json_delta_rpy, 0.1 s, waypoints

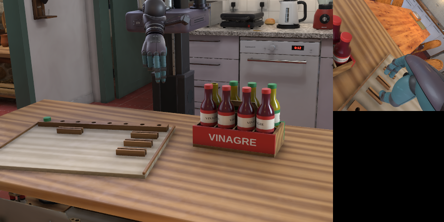R 499 227 213, 1 1 -100, 91 41 2, 39, tips 15 20 124, 24 74 126, 6 74 125, -10 40 66, -21 39 59. Base. Camera 1805 860 535, -87 -41 -29, -42 91 -3

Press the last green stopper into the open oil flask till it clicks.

{"arm": {"position": {"x": 3.8, "y": -94.5, "z": -20.3}, "rotation": {"roll": -0.4, "pitch": 0.4, "yaw": -10.6}, "grip": 0.41, "thumb": {"thumb_x": 0.1, "thumb_y": -0.1, "thumb_z": 0.0}, "index": {"index_x": 0.0, "index_y": 0.1, "index_z": 0.0}, "middle": {"middle_x": 0.0, "middle_y": 0.1, "middle_z": 0.0}, "ring": {"ring_x": -0.1, "ring_y": 0.1, "ring_z": 0.0}, "little": {"little_x": 0.2, "little_y": -0.1, "little_z": 0.0}}}
